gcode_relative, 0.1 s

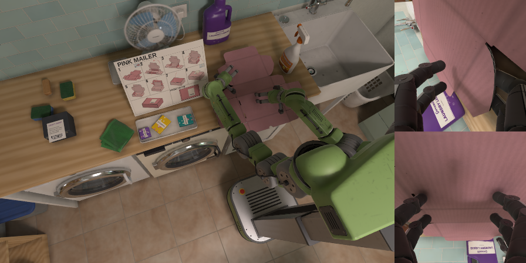R 537 -39 933, 59 0 -81, 0 100 0, 95, tips 19 -56 147, 18 55 147, -18 55 147, -18 -55 147. L 711 102 944, 53 -67 -52, -12 55 -83, 43, tips 18 30 147, 18 -30 147, -18 -29 147, -18 29 147. Base. Camera 64 549 2021, 34 -14 -93, -34 -94 2

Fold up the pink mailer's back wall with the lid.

T1 G91 G1 X0.2 Y-0.5 Z-1.0 A0.0 B0.0 C0.0 S94.8
T2 G91 G1 X-0.1 Y-0.6 Z-0.1
